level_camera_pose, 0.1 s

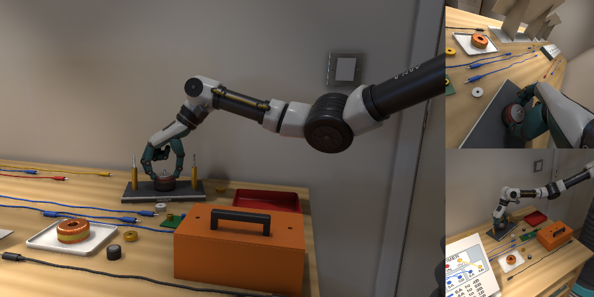R -142 264 810, 0 100 0, -99 0 -14, 42, tips 15 18 124, 24 74 125, 6 76 126, -10 40 66, -22 39 59. Base. Camera 1138, 1 23 97, 100 -3 0
R465566452500600500401500486042t500500500i500500500m500500500r500500500l500500500 B500500500

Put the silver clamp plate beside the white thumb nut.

R465566452500600500401500486025t500504500i500496500m500494500
